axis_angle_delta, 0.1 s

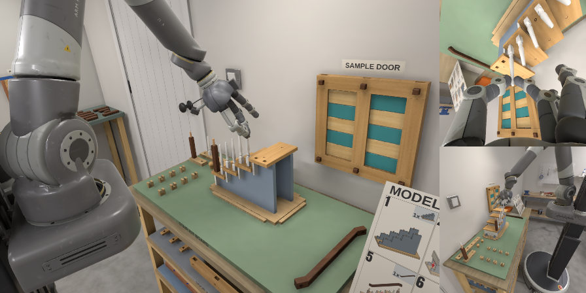R 566 163 314, 43 -27 -86, 63 77 8, 2, tips 0 -14 175, 30 94 177, 0 11 178, -30 94 177. Base. Camera 93 -557 647, 43 81 -41, 86 -50 -11

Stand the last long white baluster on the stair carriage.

position: 0.0 0.0 -0.3; gripper: 0.0; thumb: 0.0 1.1 -0.5; index: 0.0 0.0 0.0; middle: 0.0 -1.7 -0.8; ring: 0.0 0.0 0.0
base: 0.0 0.0 0.0
